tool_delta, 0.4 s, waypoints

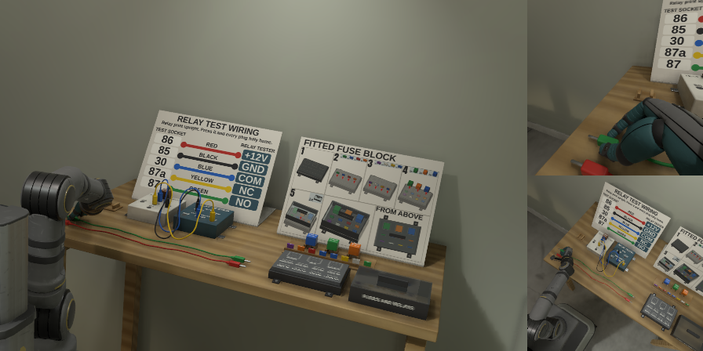R -456 628 1579, -67 71 22, 32 0 95, 2, tips 13 29 105, 13 52 105, 5 36 62. Base. Camera 640, 3 27 96, 99 -11 0

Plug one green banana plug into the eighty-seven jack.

R528507455500478483498t503526488i505475488m500500497 B500500500
